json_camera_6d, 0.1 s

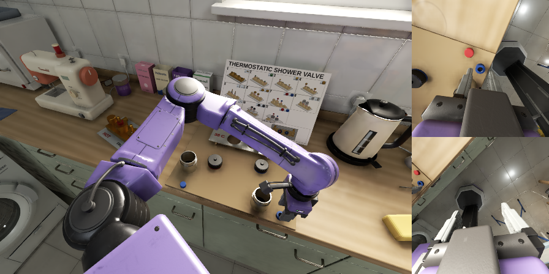R 382 269 207, 0 70 72, 68 53 -51, 94. L 236 219 550, 0 70 72, -21 70 -68, 35. Base. Head 47 46. Camera 604, 0 -70 -72
{"right": {"position": [0.382, 0.269, 0.207], "rotation": [0.735, -0.487, 0.472, 0.679, 0.527, -0.512], "gripper": 0.094}, "left": {"position": [0.236, 0.219, 0.550], "rotation": [0.977, 0.155, -0.149, -0.215, 0.699, -0.683], "gripper": 0.035}, "base": [0.000, 0.000, 0.000], "head": [0.826, 0.798]}

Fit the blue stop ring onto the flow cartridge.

{"right": {"position": [0.382, 0.269, 0.207], "rotation": [0.735, -0.487, 0.472, 0.679, 0.527, -0.512], "gripper": 0.094}, "left": {"position": [0.236, 0.228, 0.558], "rotation": [0.977, 0.155, -0.149, -0.215, 0.699, -0.682], "gripper": 0.035}, "base": [0.000, 0.000, 0.000], "head": [0.826, 0.798]}
